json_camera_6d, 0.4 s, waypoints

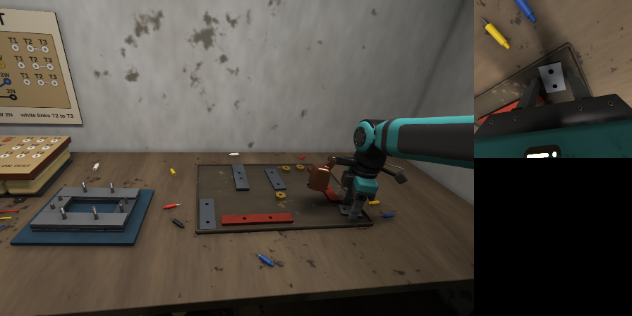R 324 144 705, -6 87 48, -16 47 -87, 56. Camera 465, 7 -87 -48
{"arm": {"position": [0.324, 0.144, 0.705], "rotation": [0.985, 0.134, -0.111, -0.162, 0.470, -0.867], "gripper": 0.056}}

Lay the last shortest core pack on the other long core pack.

{"arm": {"position": [0.324, 0.144, 0.704], "rotation": [0.985, 0.134, -0.111, -0.162, 0.470, -0.868], "gripper": 0.010}}
